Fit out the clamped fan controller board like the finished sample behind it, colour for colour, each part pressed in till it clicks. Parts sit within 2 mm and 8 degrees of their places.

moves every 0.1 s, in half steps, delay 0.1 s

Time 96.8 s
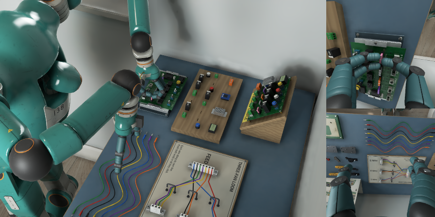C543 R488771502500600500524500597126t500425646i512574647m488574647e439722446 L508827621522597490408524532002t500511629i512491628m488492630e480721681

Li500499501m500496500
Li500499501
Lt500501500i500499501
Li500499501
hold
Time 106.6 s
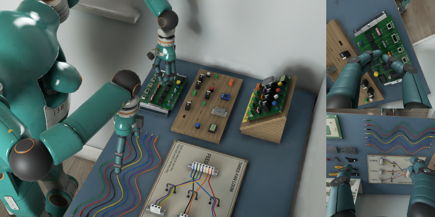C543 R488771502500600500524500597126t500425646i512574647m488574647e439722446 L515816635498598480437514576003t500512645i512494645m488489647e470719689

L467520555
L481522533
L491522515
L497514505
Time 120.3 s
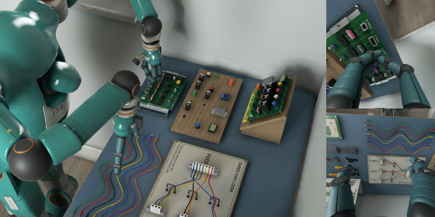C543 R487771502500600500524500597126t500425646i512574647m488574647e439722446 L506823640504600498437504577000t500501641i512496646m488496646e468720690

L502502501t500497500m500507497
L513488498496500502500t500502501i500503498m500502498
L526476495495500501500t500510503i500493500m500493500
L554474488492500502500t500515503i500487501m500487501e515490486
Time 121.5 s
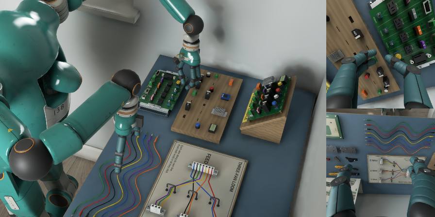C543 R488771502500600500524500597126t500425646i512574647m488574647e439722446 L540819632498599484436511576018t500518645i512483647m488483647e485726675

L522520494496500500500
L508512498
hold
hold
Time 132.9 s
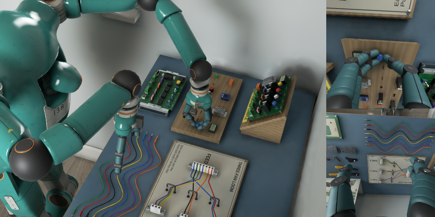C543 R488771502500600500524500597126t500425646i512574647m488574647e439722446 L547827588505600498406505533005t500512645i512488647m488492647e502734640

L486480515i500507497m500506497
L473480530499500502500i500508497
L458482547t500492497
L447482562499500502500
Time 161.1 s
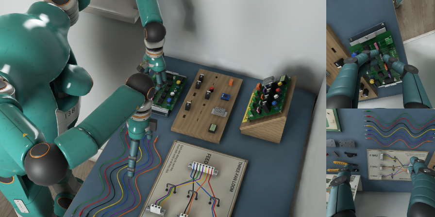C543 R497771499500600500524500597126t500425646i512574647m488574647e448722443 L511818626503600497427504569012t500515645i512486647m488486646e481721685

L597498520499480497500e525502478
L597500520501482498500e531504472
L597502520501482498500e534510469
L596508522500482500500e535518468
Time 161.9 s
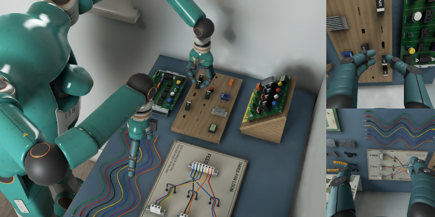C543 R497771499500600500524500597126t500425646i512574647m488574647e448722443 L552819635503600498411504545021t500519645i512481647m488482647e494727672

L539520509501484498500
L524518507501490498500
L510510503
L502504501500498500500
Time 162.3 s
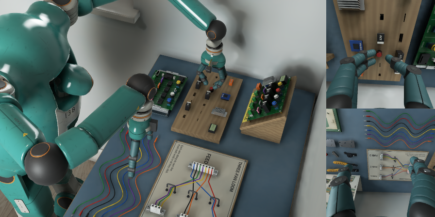C543 R497771499500600500524500597126t500425646i512574647m488574647e448721443 L562822637504600498406505534021t500519645i512481647m488482647e499732667

hold
hold
hold
hold
L500514500
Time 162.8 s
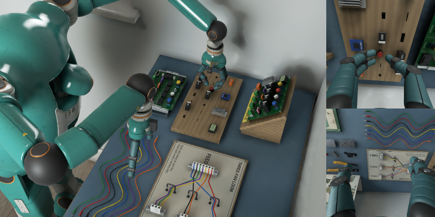C543 R497771499500600500524500597126t500425646i512574647m488574647e448721443 L563822637504600498406505533021t500519645i512481647m488482647e499732667

L502526501501500498500
L500526500
L501516498t500496500i500504500m500504500
Li500505500m500505500
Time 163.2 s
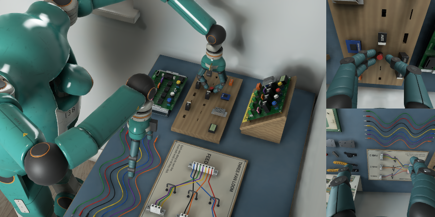C543 R497771499500600500524500597126t500425646i512574647m488574647e448721443 L563827638505600499406505533020t500519645i512481647m488482647e499734666

L500502500t500495500m500505500
Lt500496500i500505500m500505500
Lt500496500i500505500m500505500
Lt500496500i500505500m500505500
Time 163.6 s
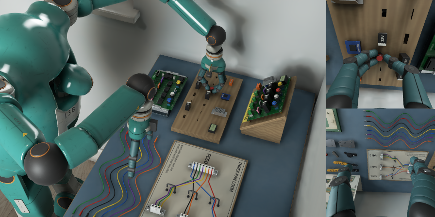C543 R497771499500600500524500597126t500425646i512574647m488574647e448721443 L563827637505600499406505533010t500514645i512487647m488487647e499735666

Lt500501500i500501500m500506500
Lt500499499i500502499m500501499
Lt500495498i500505498m500503498
Lt500490496i500507497m500505497
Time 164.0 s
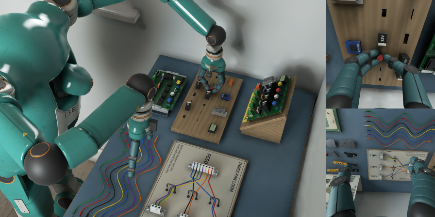C543 R497771499500600500524500597126t500425646i512574647m488574647e448721443 L563827637505600499406505533007t500514645i512489647m488490647e499735666

Lt500491497i500506498m500505498
L500494500
L498484499
L489472498i500507497m500505498
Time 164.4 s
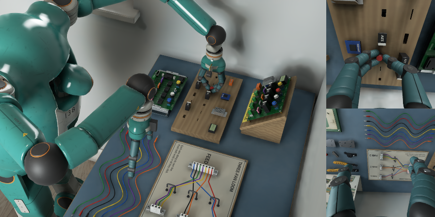C543 R497771499500600500524500597126t500425646i512574647m488574647e448721443 L563826637505600499406505534005t500512645i512489647m488490646e499735666

L473462495
L449462493497500501500e472458535
L424470490t500492497m500506498
L409484488i500507497
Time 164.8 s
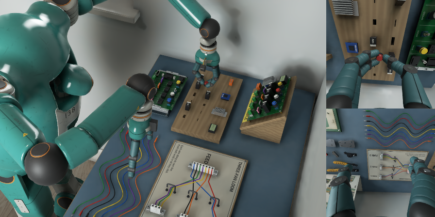C543 R497771499500600500524500597126t500425646i512574647m488574647e448721443 L555819636505600498406506534005t500512645i512489647m488490646e495728671

L406492486t500491496i500508497
L410502486499500502500
L426508488t500490496m500506497
L442512491i500509497m500507497
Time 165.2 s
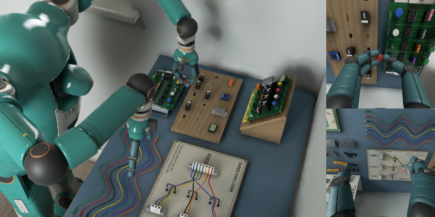C543 R497771499500600500524500597126t500425646i512574647m488574647e448722443 L535818633505600497406506534005t500512645i512489647m488491646e487723680

L464514495497500501500
L480512498
L494506499499500502500
hold
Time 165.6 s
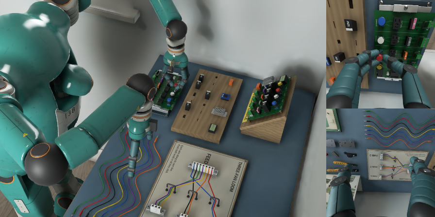C543 R497771499500600500524500597126t500425646i512574647m488574647e448722443 L528820632505600496406506533004t500512645i512489647m488491646e484723683

L500500500
hold
L500502500498500499500
L500506500498500496500
L499508502498500496500
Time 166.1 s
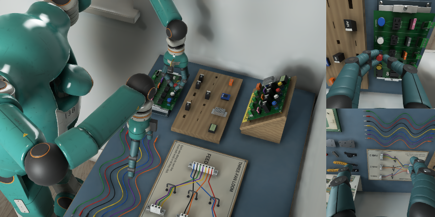C543 R497771499500600500524500597126t500425646i512574647m488574647e448722443 L528820632505600496406506533004t500512645i512489647m488491646e484723683

L499508502
L502506501498500499500
L502506501
L500506500
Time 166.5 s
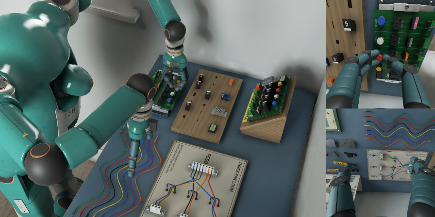C543 R497771499500600500524500597126t500425646i512574647m488574647e448722443 L528822632507600494406508533004t500512645i512489647m488491646e483724683

L500506500
L500506500e506496494
L500506500
hold
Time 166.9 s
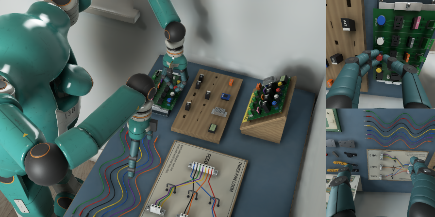C543 R497771499500600500524500597126t500425646i512574647m488574647e448722443 L528823633507600494406508533004t500512645i512489647m488491646e484724683

L500502500
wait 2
Lt500495498i500505498m500503499
Lt500499500i500501500m500501500
Lt500502500i500498500m500498500
Lt500503500i500497500m500497500
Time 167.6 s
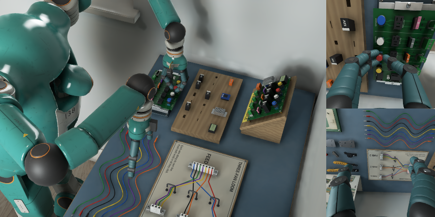C543 R497771499500600500524500597126t500425646i512574647m488574647e448722443 L528824632507600494406509533005t500512645i512488647m488491646e484723683

Lt500504500i500496500m500496500
Lm500496500
Li500497500m500496500
Lm500497500
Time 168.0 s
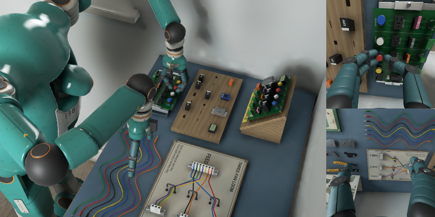C543 R497771499500600500524500597126t500425646i512574647m488574647e448722443 L528824633507600494406508533013t500516645i512485647m488487646e484723683

L500494500t500501500
L500482500m500498501
L503476499502500501500t500495500i500506499m500504500
L505478499505500503500t500495500
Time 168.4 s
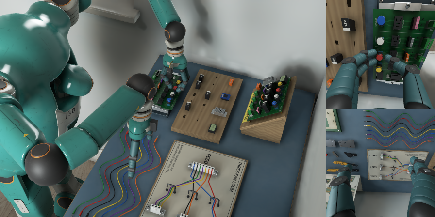C543 R497771499500600500524500597126t500425646i512574647m488574647e448722443 L528822632507600494406509533016t500517645i512483647m488485646e483723683

L508488495505500503500t500495500i500506500m500505500
L508496495505500503500t500495500i500505500m500504500
L506500497505500503500t500495500i500504500m500504500
Lt500495500i500505500m500505500
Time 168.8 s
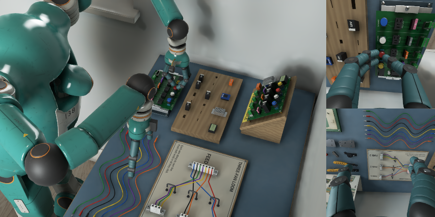C543 R497771499500600500524500597126t500425646i512574647m488574647e448722443 L530819632505600497406505533005t500511645i512489647m488489647e485722681

L500502500t500495500i500505500m500505500
L500504500t500499500i500502500m500502500
L499510502t500496499i500503499m500503499
L499514502t500493497i500505498m500505498
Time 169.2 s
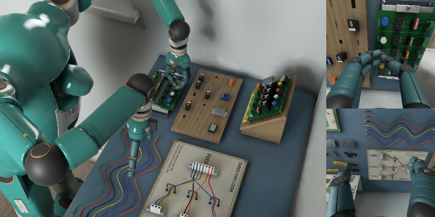C543 R497771499500600500524500597126t500425646i512574647m488574647e448722443 L530819632504600499406504533000t500506645i512494647m488494647e486722681

L496520502t500490495i500508496m500508496
L497526505t500491496
L497528505
L497530505
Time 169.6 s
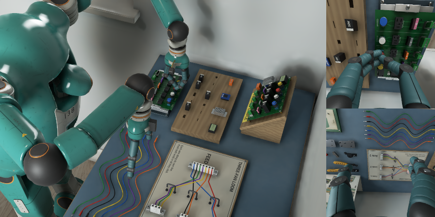C543 R496771499500600500524500597126t500425646i512574647m488574647e448722443 L529820632505600499406505533000t500502642i512495646m488496645e486723681

hold
L500528504
hold
hold
L500518504
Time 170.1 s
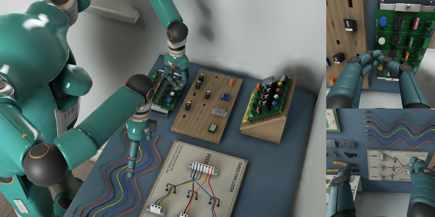C543 R496771499500600500524500597126t500425646i512574647m488574647e448722443 L529821632505600498406505533000t500500641i512494646m488495646e486723681

L500506504t500496499i500508497
L502488501t500501501i500503498m500502499
L506472494t500512503i500494500m500492501
L516468470t500518503i500487501m500486501
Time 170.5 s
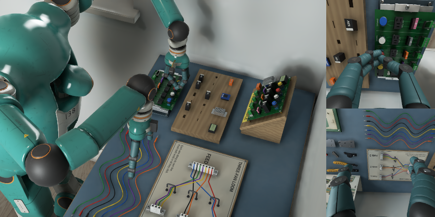C543 R497771499500600500524500597126t500425646i512574647m488574647e448722443 L529819632504600499406504533000t500502643i512495646m488495646e485723681

L527480446t500517502i500487501m500486501
L535498433t500511501e547502449
L538510432e549508445
L531516444498500499500i500498500e540512452
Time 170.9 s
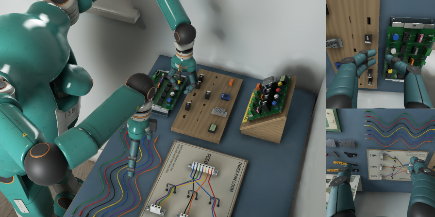C543 R497771499500600500524500597126t500425646i512574647m488574647e448722443 L535816620504600499406504533021t500520645i512482647m488481647e491722675

L521522457
L515516471
L507516483
L504510493
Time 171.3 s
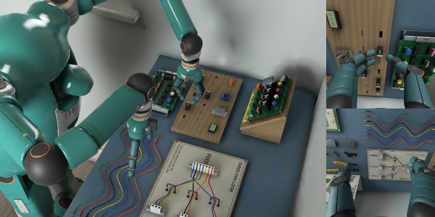C543 R497771499500600500524500597126t500425646i512574647m488574647e448721443 L540820612504600498406505533023t500521646i512481647m488480647e499725665

hold
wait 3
L500502500
L500504500
hold
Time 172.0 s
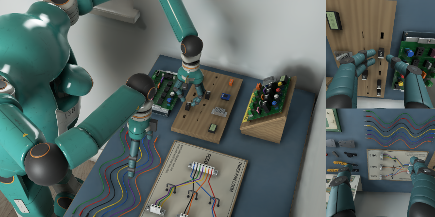C543 R497771499500600500524500597126t500425646i512574647m488574647e448722443 L540820611505600498406505533023t500521646i512481647m488480647e499726665

hold
hold
L497514501
L497524501500498500500
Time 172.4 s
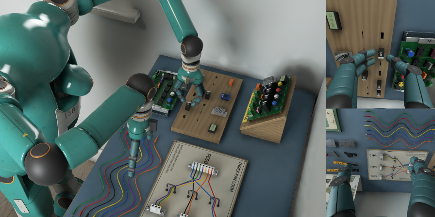C543 R497771499500600500524500597126t500425646i512574647m488574647e448722443 L540821611505600498406505533023t500521646i512481647m488480647e499726665

L500524500500496500500
L500514500t500496500i500504500m500504500
L500508500t500495500i500505500m500505500
Lt500495500i500505500m500505500
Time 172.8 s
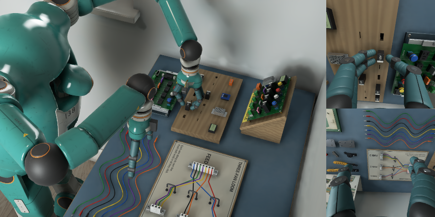C543 R497771499500600500524500597126t500425646i512574647m488574647e448722443 L540825611505600498405505532020t500519646i512482647m488482647e500728664

Lt500495500i500505500m500505500
Lt500495500i500505500m500505500
Lt500499500i500501500m500501500
Lt500486493i500511495m500511495
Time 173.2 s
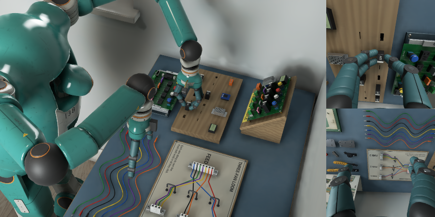C543 R497771499500600500524500597126t500425646i512574647m488574647e448722443 L540825611505600498405505532012t500515646i512486647m488486647e500728664

Lt500473484i500521489m500521489
Lt500464476i500529484m500529484
L500498500t500466477i500528485m500528485
L500486500
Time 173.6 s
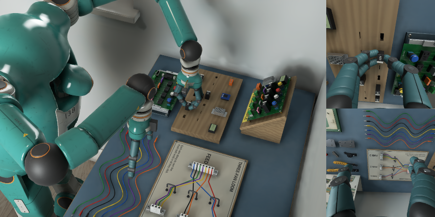C543 R497771499500600500524500597126t500425646i512574647m488574647e448722443 L540825611505600498405505532008t500513644i512487646m488487646e500728664

L496472500t500467478
L478458506501502498500m500529485
L456452511499502497500
L428458520
